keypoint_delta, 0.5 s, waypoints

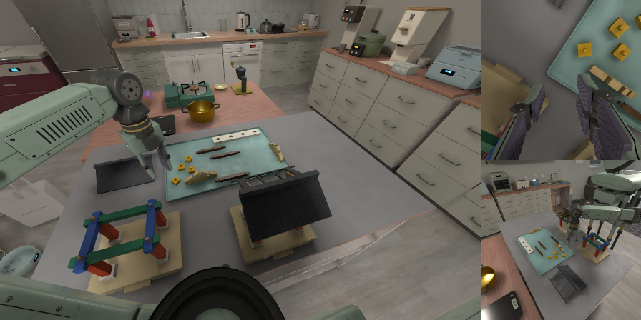R -253 389 363, 2 100 -1, 61 0 79, 38. Base. Camera 1336, 0 70 72, 100 0 0

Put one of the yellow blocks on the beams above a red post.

R503558555504501498491501507 B500500500
